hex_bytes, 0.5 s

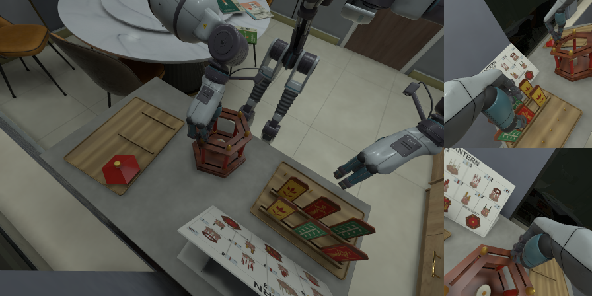R -9 499 357, -1 100 0, -58 -1 -81, 0, tips 22 52 153, 34 62 155, 9 62 154. L 386 450 222, -1 100 0, 86 0 51, 40, tips 22 -28 153, 34 -88 155, 9 -88 154. Base. Camera 704, 8 85 53, 100 -9 0

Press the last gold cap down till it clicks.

6826B06FC800800800FFF7F77B081980A83B80B80383C80C800800800800800800A95800800800800800800800800800800800800
